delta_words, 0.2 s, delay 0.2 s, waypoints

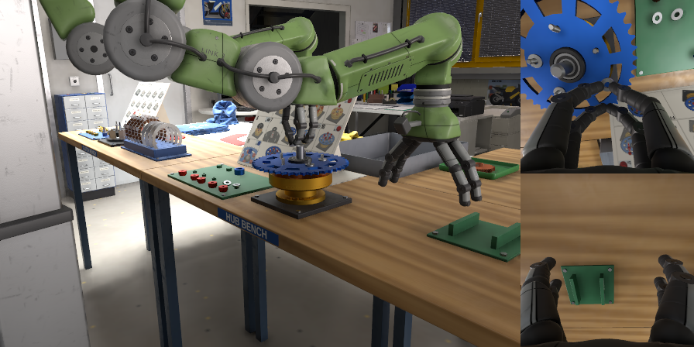R 293 223 731, 1 100 0, -60 1 80, 126, tips 19 -81 143, 18 80 143, -18 81 143, -18 -81 143. L 96 185 1084, -1 100 0, -46 -1 89, 6, tips 18 9 147, 18 -13 146, -18 -6 146, -18 5 146. Base. Camera 1183, -1 25 97, 100 3 0

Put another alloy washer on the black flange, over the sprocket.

R right 0 tipaway 0t500499500i500501500m500500500r500500500 L right 27 down 5 near 18 ccw 2 close 6t500488494i500516493m500514493r500486492 B500500500
